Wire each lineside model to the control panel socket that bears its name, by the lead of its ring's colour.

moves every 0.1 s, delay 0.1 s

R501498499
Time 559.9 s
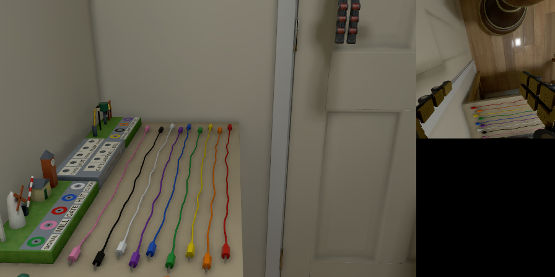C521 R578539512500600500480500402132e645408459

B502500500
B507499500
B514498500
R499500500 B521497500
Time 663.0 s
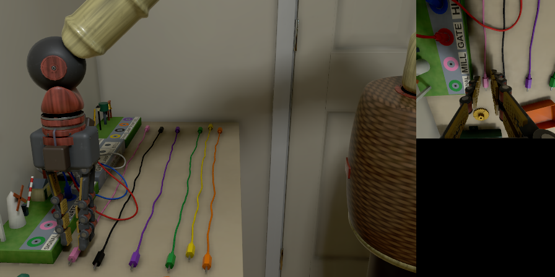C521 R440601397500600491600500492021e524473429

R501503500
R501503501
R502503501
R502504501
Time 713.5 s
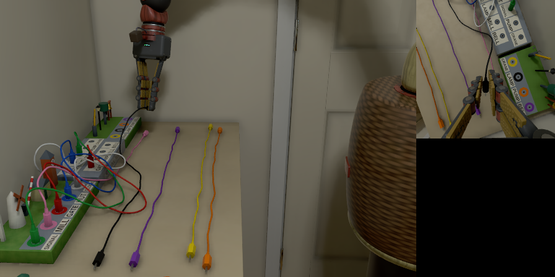C521 R454580519487595471408499540012e540454498

R495485471480519512500
R495487470481518513500
R495488470483518515500
R495489469483519516500
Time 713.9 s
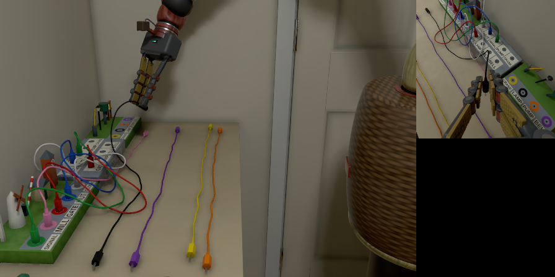C521 R451574508463580453422500562012e546450499

R495490468484519517500
R495491467485518518500
R494493466487518518500
R492495466488519519500
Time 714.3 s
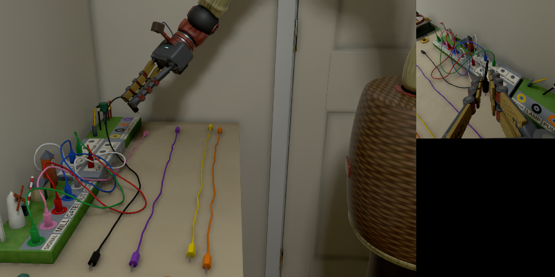C521 R449570495435558451440500580012e553450495

R489497466489519520500
R483503469490519521500
R472511473492518522500
R468524479494516518500
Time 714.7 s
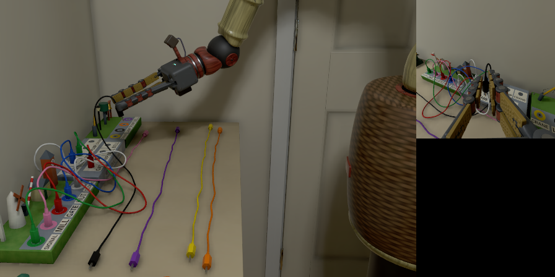C521 R444569482412530464462500593012e554458486

R473537487497511513500
R483540494498507507500
R492534499
R497521500500501501500
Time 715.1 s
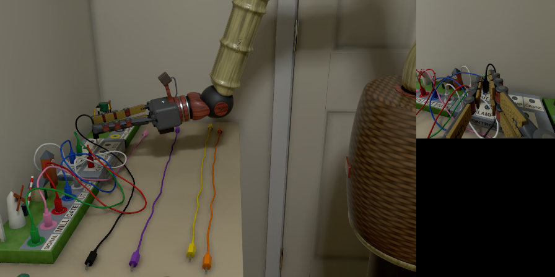C521 R433583476403511478478500597012e542480479

R501509501
hold
R501498501
hold
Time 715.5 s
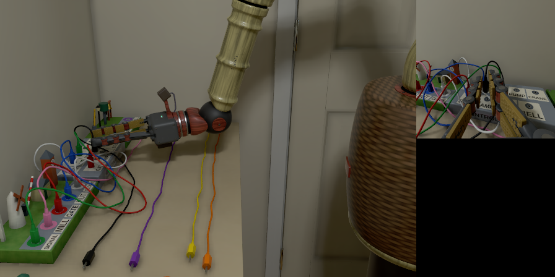C521 R432589475403510478478500598012e540486479

hold
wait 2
R501497501
hold
hold
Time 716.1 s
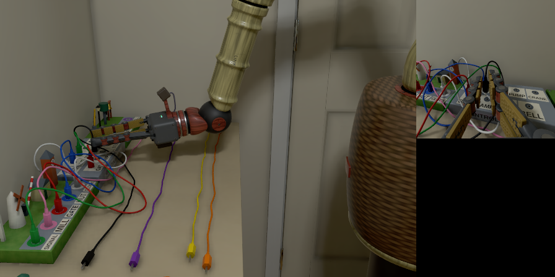C521 R432589476403510479478500598012e540486479

hold
R502499501
R503500502
R503501502
R502502501
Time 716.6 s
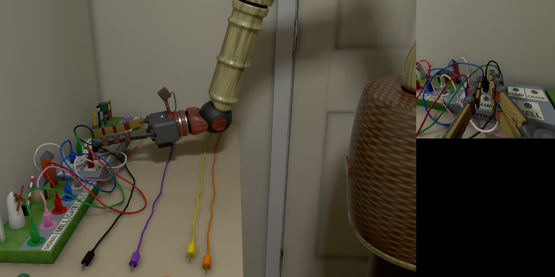C521 R432589476403510479478500598012e540486479

R499501504
R496499507
R495498509
R496499508
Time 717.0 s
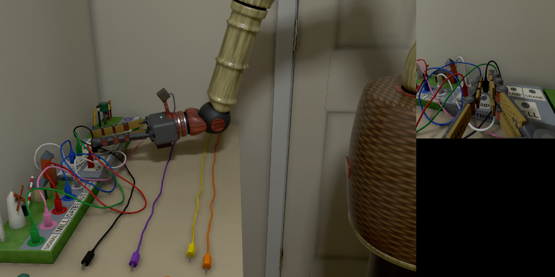C521 R431590478403510478478500598012e540487480

R498499505
Re502504499
R503497497
R506497494
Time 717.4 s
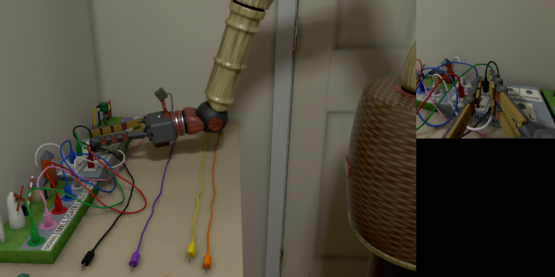C521 R430590480403510478478500598012e540488482

R507497492
R506498492
R504498495
hold
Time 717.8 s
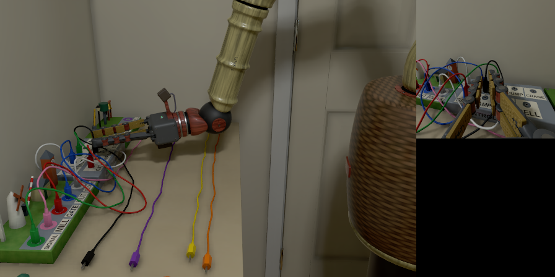C521 R432590476403511479478500598012e540487480

hold
hold
hold
R502498500
hold
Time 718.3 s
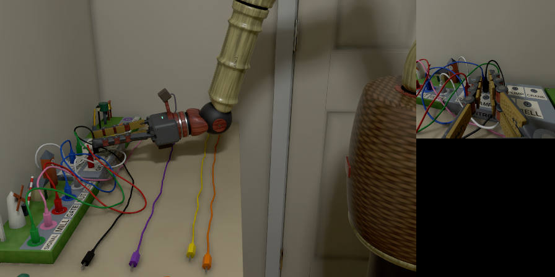C521 R432590476403510479478500598012e540487480

R502501500
R502503501
R502504501
R501503501
